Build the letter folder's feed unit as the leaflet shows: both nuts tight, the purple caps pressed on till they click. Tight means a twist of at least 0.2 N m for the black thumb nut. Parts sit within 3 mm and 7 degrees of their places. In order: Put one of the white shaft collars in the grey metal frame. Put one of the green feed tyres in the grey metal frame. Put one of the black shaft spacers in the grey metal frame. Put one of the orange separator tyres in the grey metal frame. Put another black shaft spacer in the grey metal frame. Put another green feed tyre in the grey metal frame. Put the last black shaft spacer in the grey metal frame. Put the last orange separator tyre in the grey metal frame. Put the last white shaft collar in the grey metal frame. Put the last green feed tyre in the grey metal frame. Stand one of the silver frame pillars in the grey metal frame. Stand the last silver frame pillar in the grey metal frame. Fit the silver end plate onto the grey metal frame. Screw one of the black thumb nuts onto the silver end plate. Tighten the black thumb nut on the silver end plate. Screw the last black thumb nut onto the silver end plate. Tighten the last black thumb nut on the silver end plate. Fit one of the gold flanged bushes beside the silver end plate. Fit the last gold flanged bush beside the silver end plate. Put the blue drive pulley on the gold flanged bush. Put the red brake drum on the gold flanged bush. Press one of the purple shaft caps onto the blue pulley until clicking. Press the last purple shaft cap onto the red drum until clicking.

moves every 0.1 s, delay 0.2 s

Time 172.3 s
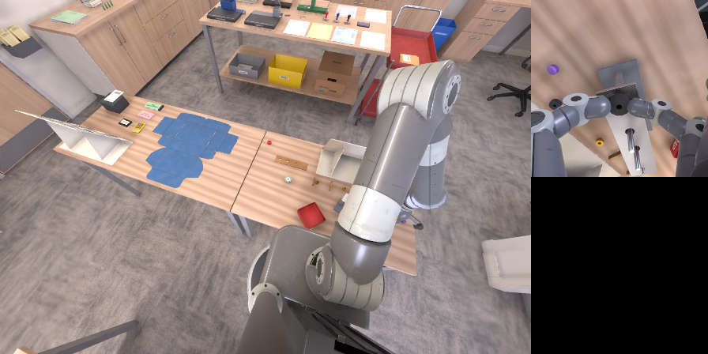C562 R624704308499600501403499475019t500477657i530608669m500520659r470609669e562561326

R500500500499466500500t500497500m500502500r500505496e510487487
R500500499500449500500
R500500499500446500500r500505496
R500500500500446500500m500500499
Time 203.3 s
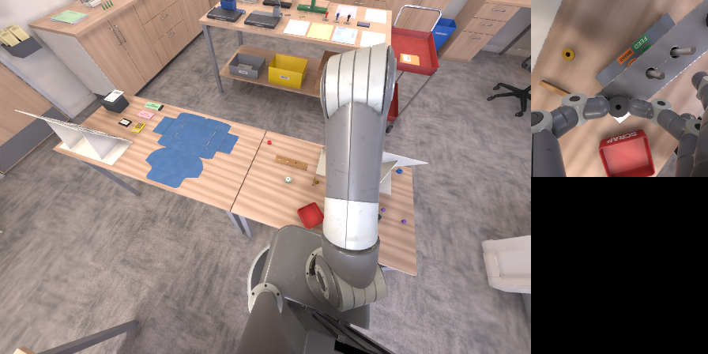C562 R595703331524597496513493401024t500474657i530595676m500521660r470595676e533550318

Rt500499500m500501500
Rt500498500m500502500
Rt500497500m500503500
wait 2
Ri500507497m500502500r500507497
Rt500501501i500516492r500516491
R500501500501500506500i500517490r500517490
R500501500502501512500i500516489r500516489
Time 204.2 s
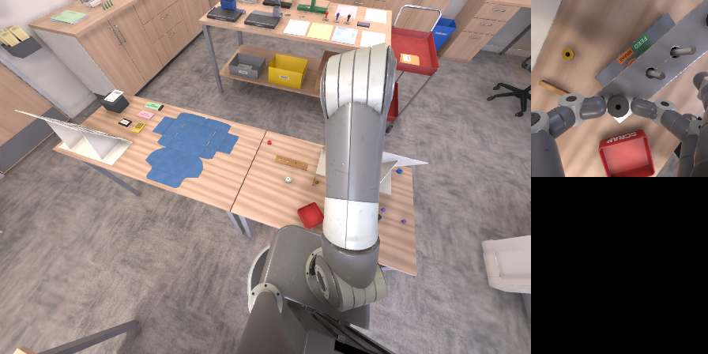C562 R596703331524597496513493401027t500473657i530602673m500524660r470603673e533550318

R502500500502501516500i500514489r500513490
R501500500502500517500i500510493r500510493
R500499500502500511500
hold
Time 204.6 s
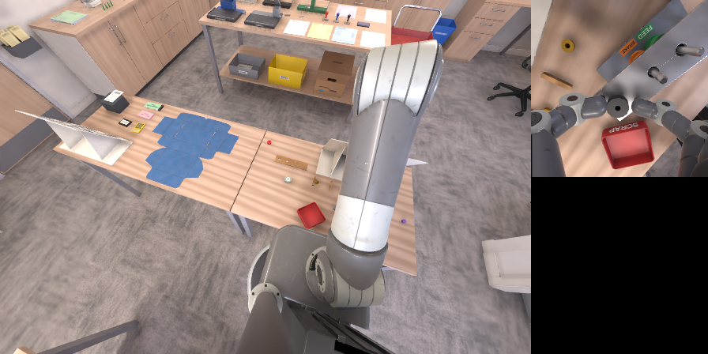C562 R595704331504600498513498401027t500474658i530621660m500524660r470621660e550547315

hold
R499500500500500501500
hold
Ri500500499
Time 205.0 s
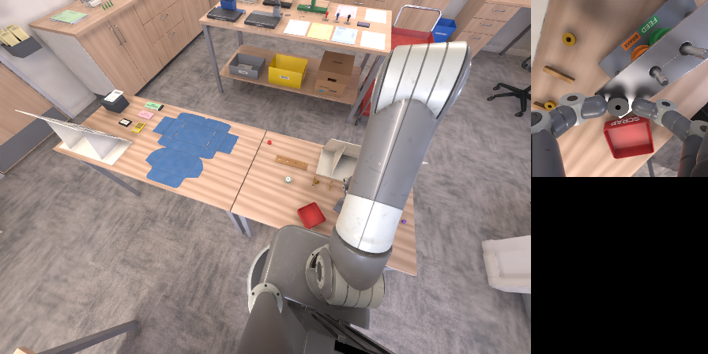C562 R595704331500600499513499401027t500474658i530623659m500524660r470623658e553546314

R500500500t500502500i500502498m500497500r500502498
R500500500500504500500t500503499i500502498m500495498r500501499
R500500500500510500500t500508496i500501499m500486493r500497502
R500500500500523500500t500513493i500497503m500480488r500493506
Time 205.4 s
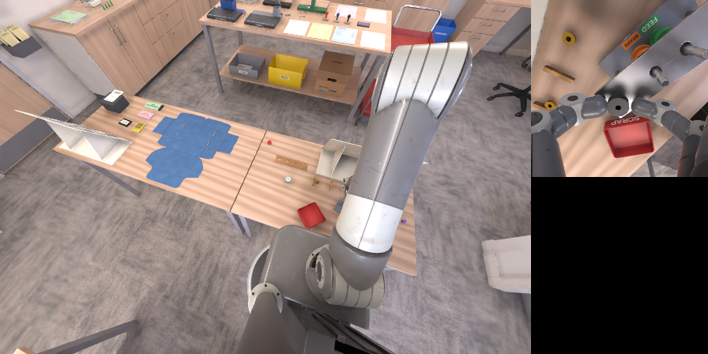C562 R595704331500600499510499401024t500475658i530621660m500522660r470624658e553547315

R500500500500538500500t500511494i500493506m500484491r500492506
R500499500500545500500t500511495i500492506m500486493r500492506
R500499500500547499500t500509496i500493505m500487494r500492506
R500499500500547499500t500508497i500494504m500489495r500492505
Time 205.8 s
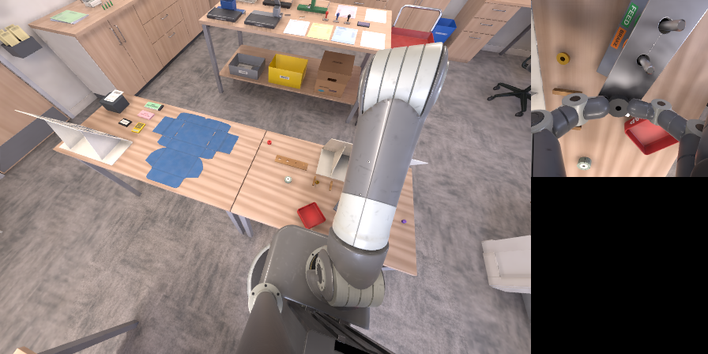C562 R595704331499600500452499412018t500477657i530613667m500519658r470614665e547549318

R500499500500546500500t500507497i500494504m500490496r500492505e482509509
R500499500500546500500t500505498i500494504m500493497r500492505
R500500500500546500500t500504498m500494498r500493504
R500500500500546500500t500502499i500501500m500497499r500499500
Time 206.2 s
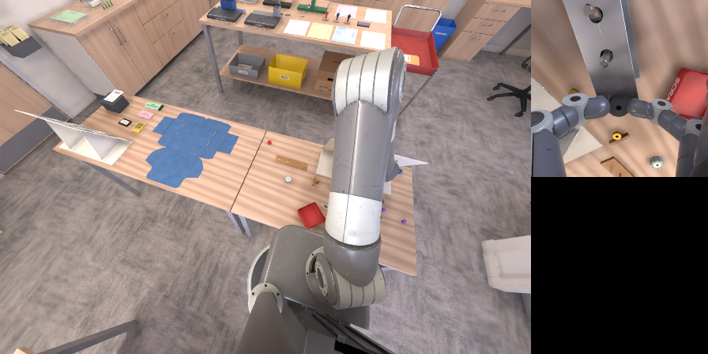C562 R594704331499600500406499466019t500477657i530606671m500519659r470605671e538554323

R500500500500544500500t500499500i500504497m500500499r500505497e470522514
R500500500500512499500t500498500i500503498m500501500
R500500500500472499500t500497500m500502500
R500500500500453500500i500502498m500502500
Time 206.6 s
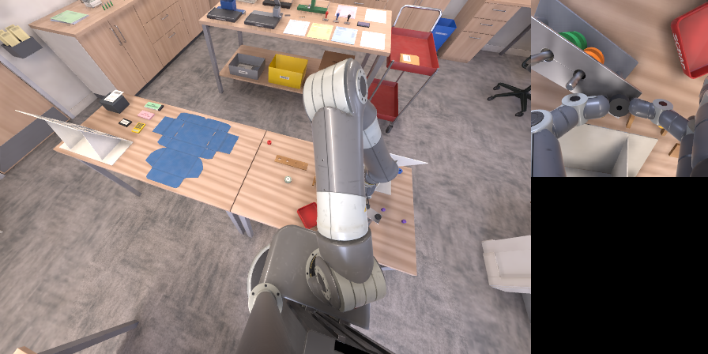C562 R595704331500600500400500507022t500476658i530606672m500521659r470607670e529561327

R501500499500448501500i500503498
R500500500500448500500i500503498m500500499
R500499500500449500500i500507495r500503498
R500499499500449500500i500507495m500501500r500509493
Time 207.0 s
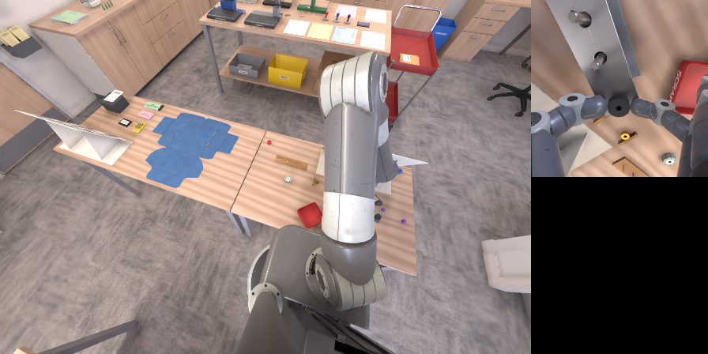C562 R595704331500600500423500436025t500474657i530605672m500522659r470608669e538554323

R501500500500449500500i500514489m500501501r500512492
R501500500500449500500m500501501
R501500500500452500500t500503500i500516487m500499501r500509493
R500500500500485500500t500503499i500512490m500496499r500504497
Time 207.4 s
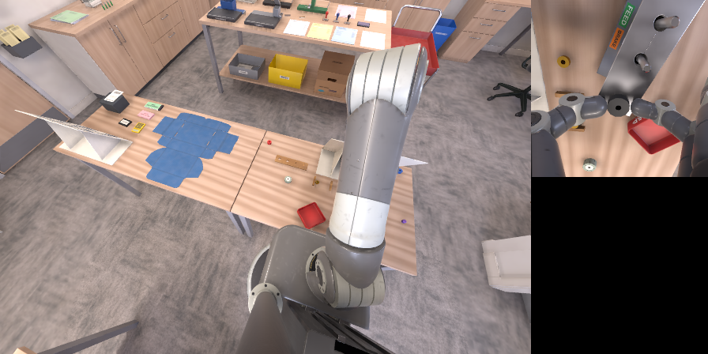C562 R595704331500600500501500400026t500474657i530613666m500523660r470621661e548549318

R499500500500527501500t500509497i500506495m500487494r500499500
R498500500500547500500t500513494i500499501m500480489r500494505
R499500500500552500500t500513494i500494505r500492506
R500499500500552500500i500493505m500483492r500492506
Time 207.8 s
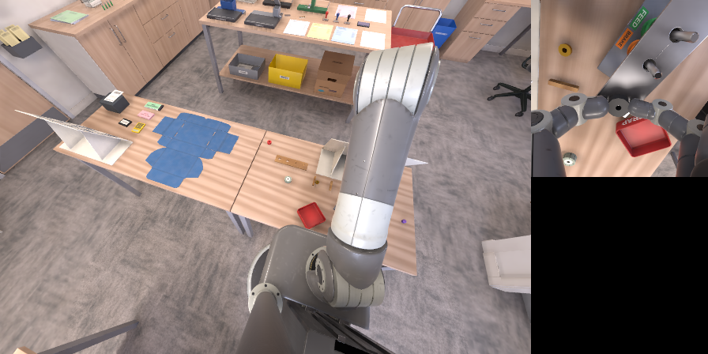C562 R595704331500600500473500404019t500477657i530619662m500519658r470620660e545550319

R500499500500551500500t500510495i500493505m500485493r500492506
R499499500500551500500t500509496i500495504m500488495r500492505
R499500500500551500500t500506497i500495503m500490496r500494504
R500500500500551499500t500503499i500499501m500496499r500500499
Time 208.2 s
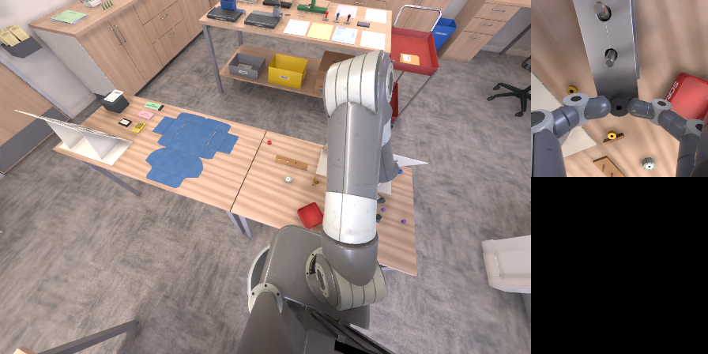C562 R595704331499600500408499462018t500478657i530611668m500519659r470609669e535557325

R500500501500548499500t500499500i500504497m500500499r500505497e481515508
R500500500500515500500t500498500i500505496m500501500
R500500500500473500500t500498499i500505496m500502499
R500500499500453500500i500504497
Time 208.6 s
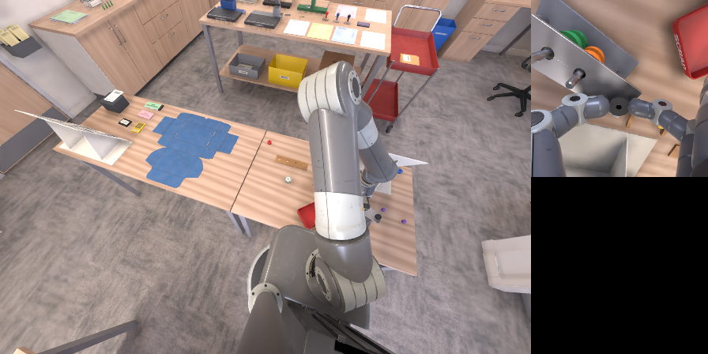C562 R595704331500600500400500500022t500475658i530607671m500521659r470613666e528562328

R500500499500448500500i500503498
R500500500500448500500
R500500500500449500500i500504497
R501499500500449500500i500505496
